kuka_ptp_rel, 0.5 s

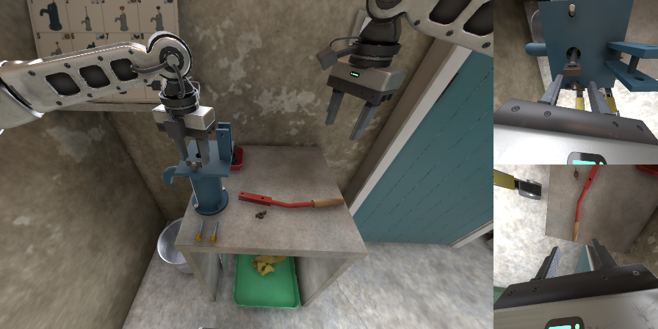R joints 107 38 -87 87 103 -104 113, 476 -189 304, 0 0 -100, 88 47 0, 60. L joints 97 38 -86 100 -83 98 -131, 444 145 231, 0 0 -100, -24 -97 0, 48. Torso joints 352. Base. Head 3 41. Camera 124 4 493, 75 4 -66, 5 -100 0

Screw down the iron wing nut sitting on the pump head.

R: PTP_REL {A1 -1.43, A2 1.50, A3 0.24, A4 1.87, A5 -0.91, A6 0.69, A7 -20.62}
L: PTP_REL {A1 0.00, A2 5.51, A3 0.70, A4 6.42, A5 0.76, A6 0.32, A7 3.65}
